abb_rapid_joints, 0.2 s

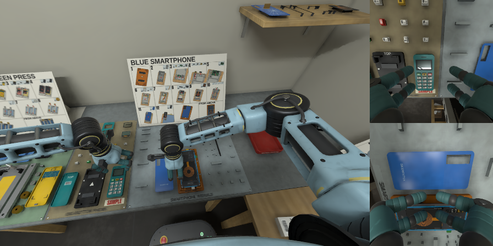R joints 81 17 -106 105 76 -74 92, 361 1 31, 0 0 -100, 100 -1 0, 14, tips 19 -15 110, 19 15 109, -19 14 109, -19 -15 109. L joints 103 59 -124 124 -97 68 -27, 381 221 75, 0 0 -100, -1 -100 0, 61, tips 19 38 120, 19 -38 120, -19 -38 120, -19 38 120. Torso joints 687. Base. Head -8 50. Camera 130 -9 600, 64 -8 -77, -13 -99 0
T_ROB_R: MoveAbsJ [81.1,17.2,-106.4,104.8,76.3,-73.9,91.6], vmax, fine, tool0;
T_ROB_R: g_MoveTo 13.7;
T_ROB_R: Set_thumb [18.6,-15.0,109.6];
T_ROB_R: Set_index [18.6,14.9,109.4];
T_ROB_R: Set_middle [-18.6,14.5,109.2];
T_ROB_R: Set_ring [-18.6,-14.6,109.1];
T_ROB_L: MoveAbsJ [103.4,59.5,-123.7,124.0,-97.2,67.7,-26.6], vmax, fine, tool0;
T_ROB_L: g_MoveTo 60.6;
T_ROB_L: Set_thumb [18.6,38.5,120.0];
T_ROB_L: Set_index [18.6,-38.3,120.1];
T_ROB_L: Set_middle [-18.6,-38.4,120.1];
T_ROB_L: Set_ring [-18.6,38.4,119.9];
Set_torso [687.0];
Set_base [0.0,0.0,0.0];
Set_head [-7.5,50.0];

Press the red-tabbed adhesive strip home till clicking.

T_ROB_R: MoveAbsJ [79.6,16.7,-107.5,103.4,74.8,-72.7,91.3], vmax, fine, tool0;
T_ROB_R: g_MoveTo 13.5;
T_ROB_R: Set_index [18.6,15.7,109.4];
T_ROB_R: Set_middle [-18.6,14.5,109.1];
T_ROB_R: Set_ring [-18.6,-14.7,109.0];
T_ROB_L: g_MoveTo 61.0;
T_ROB_L: Set_thumb [18.6,38.3,120.0];
T_ROB_L: Set_index [18.6,-38.4,120.2];
T_ROB_L: Set_middle [-18.6,-38.4,120.2];
T_ROB_L: Set_ring [-18.6,38.6,120.1];
Set_base [0.1,0.0,0.0];
